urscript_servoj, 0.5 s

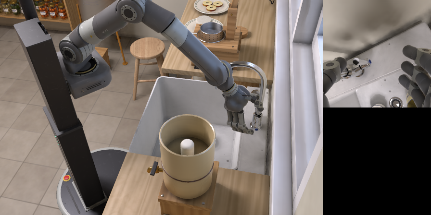R joints 56 46 6 89 3 16 103, 554 -578 464, 40 -36 -84, -90 -30 -31, 97, tips 0 -66 176, 30 52 178, 0 54 178, -30 54 178. Torso joints 868. Camera -226 -1270 1520, 33 64 -70, 86 -51 -6
servoj([0.9764, 0.8029, 0.1113, 1.5482, 0.0508, 0.2735, 1.8048])
rq_move(92)
set_thumb([0.000, -0.066, 0.176])
set_index([0.030, 0.052, 0.178])
set_middle([0.000, 0.054, 0.178])
set_ring([-0.030, 0.054, 0.178])
set_torso([0.868])

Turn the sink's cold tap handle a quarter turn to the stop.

servoj([0.9321, 0.9258, 0.0796, 1.4002, 0.0556, 0.2930, 1.8116])
rq_move(144)
set_thumb([0.000, -0.048, 0.176])
set_index([0.030, 0.040, 0.178])
set_middle([0.000, 0.041, 0.178])
set_ring([-0.030, 0.041, 0.178])
